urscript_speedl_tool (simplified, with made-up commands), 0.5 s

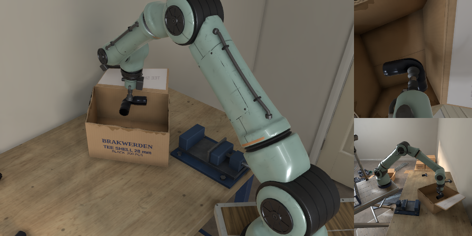R -135 596 1010, -10 99 12, 2 -12 99, 0. Camera 731, 3 55 83, 100 -5 0

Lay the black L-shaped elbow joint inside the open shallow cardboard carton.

speedl(in_tool([-0.019, -0.008, 0.158, 0.21, -0.17, 0.08]), a=5)
rq_move(255)
